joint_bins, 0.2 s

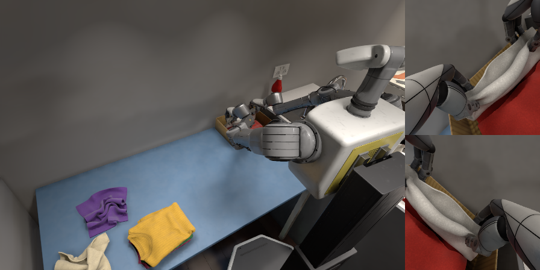R joints 60 37 -99 53 29 -9 73, 822 -239 95, 14 5 -99, 94 31 15, 6, tips 18 44 132, 24 66 135, 6 66 135, -11 61 131. L joints 52 0 -59 40 4 -43 66, 791 -55 96, 15 -2 -99, -98 10 -15, 4, tips 18 -45 133, 24 -65 136, 6 -65 135, -11 -59 131. Torso joints 907. Base. Camera -290 688 1081, 68 -33 -66, -40 -92 5

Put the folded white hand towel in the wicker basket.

124 130 131 134 124 124 128 0 128 128 128 128 128 128 128 128 128 128 128 128 125 127 128 129 126 124 130 1 128 128 128 128 128 128 128 128 128 128 128 128 128 128 128 128
